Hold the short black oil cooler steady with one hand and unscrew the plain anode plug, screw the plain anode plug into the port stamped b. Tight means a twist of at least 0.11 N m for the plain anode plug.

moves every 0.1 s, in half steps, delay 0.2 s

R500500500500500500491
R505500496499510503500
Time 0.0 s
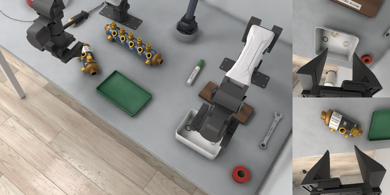C558 R440736448501600500587499450075 L568738376499600501587501451075

R512500492496528506488
R525504488494550508500
R539508483492572509490
R551508483493586511500
R558506483491592511496
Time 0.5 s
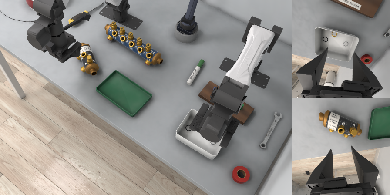C558 R442738448501600501580500441047 L568738376499600501587501451075

R557506488493590511500
R555508495494580508500
R546508500496564508500
R535506503497542505500
R524502503
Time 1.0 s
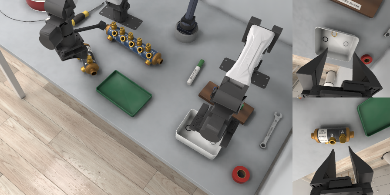C558 R451740448498600501550502414043 L568738376499600501587501451075

R513498500497514503500
hold
hold
R501496497497502503495
R501498496495502504500
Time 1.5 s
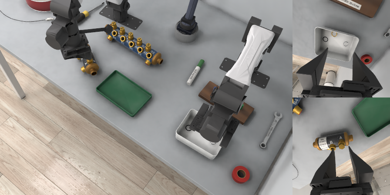C558 R454741448498600502542503409043 L568738376499600501587501451075

R499504492493502504492
R499512490
R501520489490502503500
R503528491492500502500
R506532494496500499500
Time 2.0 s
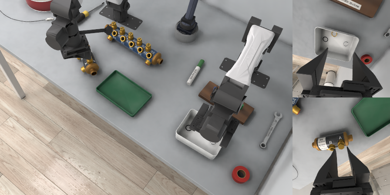C558 R454742448498600501541502409033 L568738376499600501587501451075

R507528496497500499500
R506520498499500498500
R506514500
hold
hold
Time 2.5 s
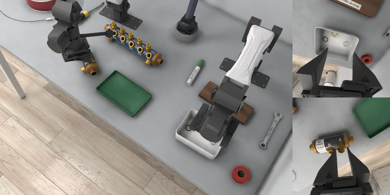C558 R454746448498600501541502409033 L568738376499600501587501451075

R506508500501500497476
hold
hold
hold
hold
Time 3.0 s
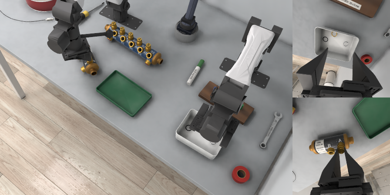C558 R454747448498600501541502409017 L567738376499600501587501451075

hold
R519470500494506489500 L475486514502508520500
R531434498486510482500 L449468531507518540500
R547400491476516470500 L419444556511530566500
R567368478464522459500 L395416578512538589500
R583338464452528450500 L380394590510544602500
R589320452444532451500 L372382597510546608500
R607322440440532450500 L369380595508548609500
R624332430436530447500 L372386592506548609500
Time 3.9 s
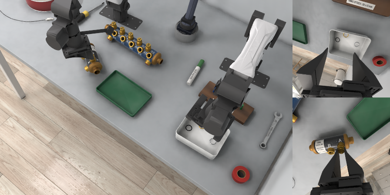C558 R459739446510599492534489407017 L557730383470595508576529442075

R637340424436528445500 L377398588504548608500
R646338419435526443500 L383408587502548609500
R649334414430526441500 L385418586500548609500
R644328413430526441500 L389422585500548609500
R637320415428526441500 L392424582497548608500
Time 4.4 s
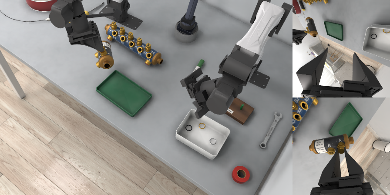C558 R475720437524590465517460410017 L540716397430568522538562431075

R629310418424524443500 L396424582497548606500
R619308427424520447500 L409428582498546597500
R609316441428516452500 L429438584499542582500
R590338460437508462500 L456462578506532557500
R570366475447502473500 L479484566510522530500
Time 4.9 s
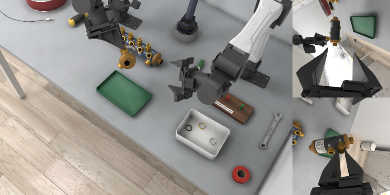C558 R494705428533574442496439421017 L524711411413528541490571430075

R546386485456498481500 L494490546509514516500
hold
R519408487 L502488520504506505500
hold
hold
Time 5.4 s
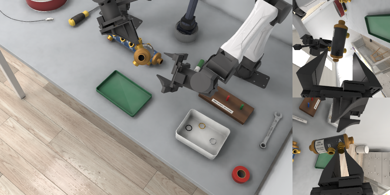C558 R502699426538566435488434426017 L520711419414513550473572436075

hold
hold
L493488511499498503500
L478488509497492503500
L461486517499486503500
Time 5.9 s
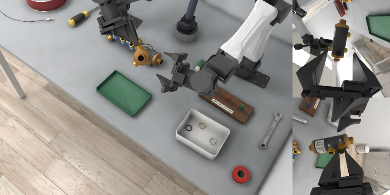C558 R502699426537566435488434426017 L520710419414512550473572437075

L445488524499484503500
L435500532503484501500
L430510536504486499500
L426508532
L427504528503492501500
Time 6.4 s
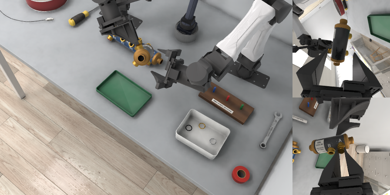C558 R502699426537566435488434426017 L513710424413512548475573436075

L432508522
L439508520502496499500
L451500516501498502500
L464492512499500503500
hold
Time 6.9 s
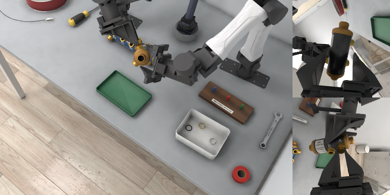C558 R502699426537566435488434426017 L504712430413513547477575437075

L481490500
L485492499499500503500
L485494499499500503465
hold
L487496498
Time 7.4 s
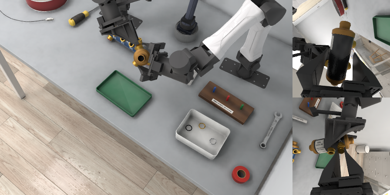C558 R502699426537566435488434426017 L503712431413512547476574437069

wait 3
R511462494485498494500 L491468499494502513500
R504512501501496504500 L494442502490504520500
R502518506489472531500 L497436503488504523500
R500514506467440561500
R496514508450410592500
R494514506437386615500
R489514504428372629500 L497438503
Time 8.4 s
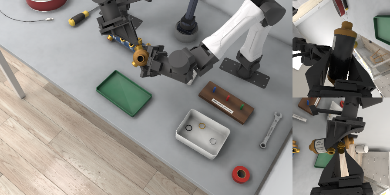C558 R502700426536566434498430428017 L502711431413512548475573437053

R486512502424368634500
R483512499423366637500
R482508495423366637500
R482496495421368637500
R481486494419370638500
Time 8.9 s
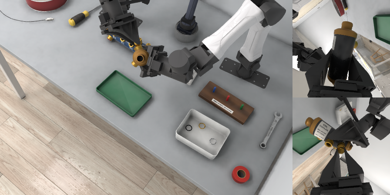C558 R501700426536564432573435478017 L502711431413512548475573436053

R484484490419370638500 L497436505
R487486487417370639500
R489482487414370637500
R494478487412370638500
R498476486412370636500
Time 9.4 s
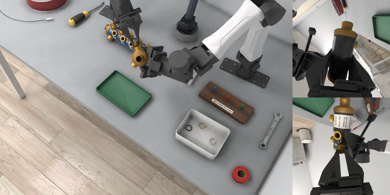C558 R501700426539563433587499550017 L502711430412513546477573436053

R502474487411370634500
R506474487413370634500
R510474491416372628500
R510478492422382616500
R510480497431396598500
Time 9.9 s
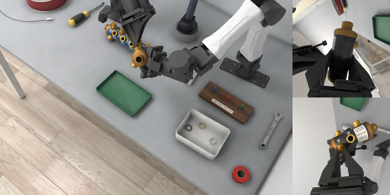C558 R501700426541564435519564575017 L502711430412513546478574437053

R506486500448422572500
R505490503
R506492504477466526500
R506492504485478513525
hold
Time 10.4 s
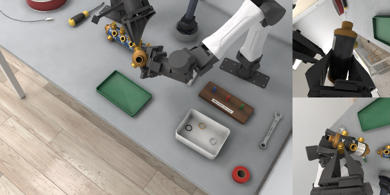C558 R500700426541565436459576551017 L502711430412513546478575437053

hold
hold
R501498504499502496500
R499506509520530472500
R499516515543564444500
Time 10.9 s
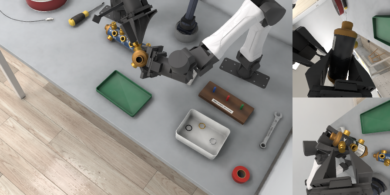C558 R501699426543565437451575544042 L502711430412513546478575437053

R502520518565596416500
R506518519581618394500
R512510517591632378500
R514508518596638368500
R516504518600642362500
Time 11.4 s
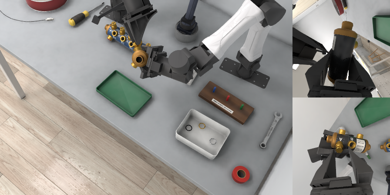C558 R502700427542565437490572568042 L502711430412513546478575437053

R521500514601644358500
R520496508600644356500
R522492503600644356500
R520494498598642355500
R518492490597642353500
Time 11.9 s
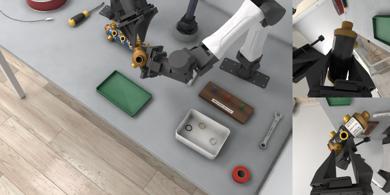C558 R502700426542565436569523569042 L502711430412513546478575437053

R515482489593640352500
R511470488588642351500
R508468485586642350500
R501474485586642350500
R498472486584642351500
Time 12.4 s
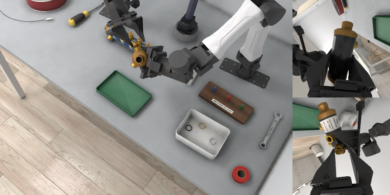C558 R502699426542564435583445499042 L502711430412513546478575437053

R494468487579640354500
R494476489570630368500
R496488493562614387490
R497498499548584415500
R499502504533556445500
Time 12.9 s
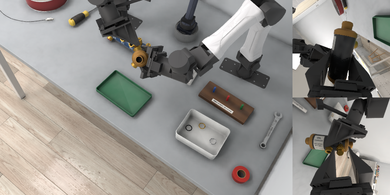C558 R502700425540564434504427431042 L502711430412513546478575437053

R499502503
hold
hold
hold
hold
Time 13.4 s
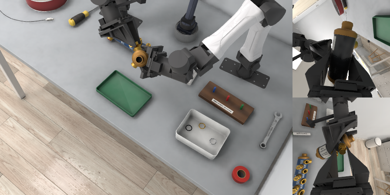C558 R502701426540565435457451424032 L502711430412513546478575437053

hold
hold
R501496502498502501477
hold
hold
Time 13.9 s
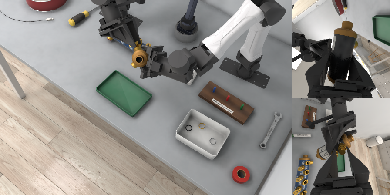C558 R502701426540565435455452425025 L502711430412513546478575437053

R503498503498502501500
R502502508489484516500
R502508514473450547500
R497514518457418581500
R489520518442390612500
R487522517433372631500
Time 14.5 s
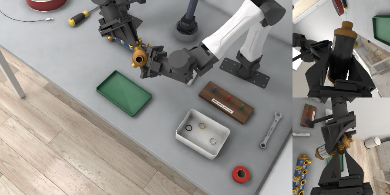C558 R501701426539564434466443425017 L502711431412513547477574437053

R486524515428362639500
R483522512425360644500
R479520507422358648500
R475516500421358650500
R472514492419360653500
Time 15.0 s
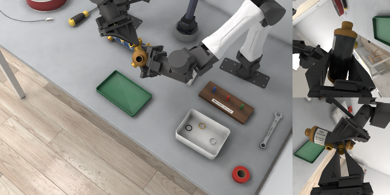C558 R501701426539565434553426458017 L502711431412513547477574437053

R471506488417360653500
R472492486414364654500
R475484483409364654500
R479478480407364654500
R485472480405364653500
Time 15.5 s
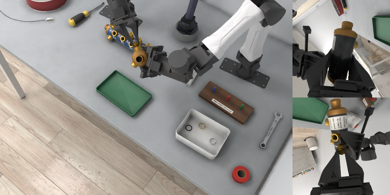C558 R501701426539564434591483537017 L502712430412513546477574437053

R491468478402364652500
R498464480402364650500
R505464482402362650500
R508466487405366642500
R512470492413374627500
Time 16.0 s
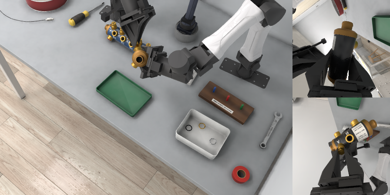C558 R500700426539564434530559575017 L502712430412513546477574437053

R510476497429396603500
R506484500450426571500
R506488504
R506488504480470523500
R506490504487482511525
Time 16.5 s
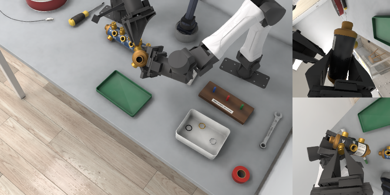C558 R500700426539564434461577551017 L502712430412513547477574437053

hold
hold
hold
R499502504508514485500
R497512509530546457500
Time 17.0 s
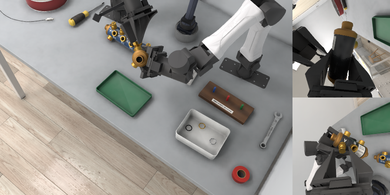C558 R501699426541563434451576543042 L502712430412513547477574437053

R499518515554578426500
R502518518572606399500
R510512518585624380500
R514508518591632367500
R519506521595636360500
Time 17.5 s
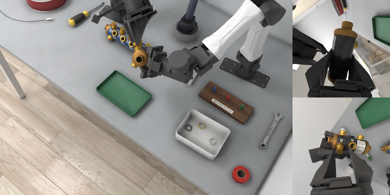C558 R501700426540564434491574567042 L502712430412513547477574437053

R521504520598638355500
R521500514599638352500
R521494508598640350500
R521492501596638351500
R520494496596638351500
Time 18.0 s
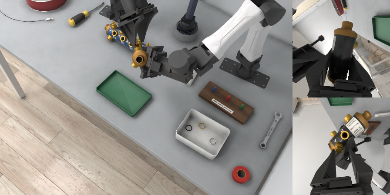C558 R502700427541564435576517563042 L502712430412513547477574437053

R516488493596638349500
R514476491591638346500
R509468489587638347500
R506470485586638346500
R500476487585638348500
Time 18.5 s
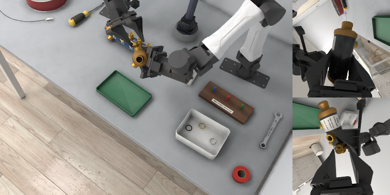C558 R502699426541563434583445499042 L502712430412513547477574437053

R496474487583640349500
R494474489576634359500
R495484491568622375500
R497494497557600397490
R499500504540570430500
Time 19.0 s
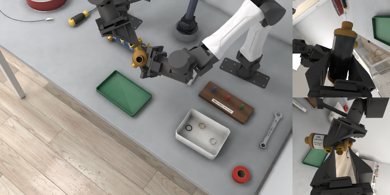C558 R501700426540564434495429429042 L502712430412513547477574437053

R500502506
hold
R503496501
R502496499500508494500
hold
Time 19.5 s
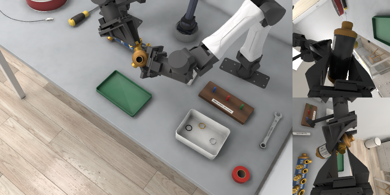C558 R502701427540564434457450425032 L502712430412513547477574437053

hold
R500498500
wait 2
R500498500498502501477
hold
R501498502
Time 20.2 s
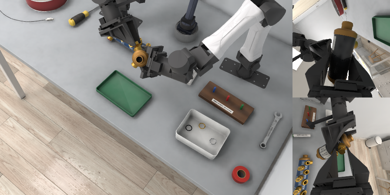C558 R501700426540564434455451425030 L502712430412513547477574437053

hold
R502504506489484516500
R501510510474450549500
R497516516457418581500
R493522517441390610500
R490524516433372629500
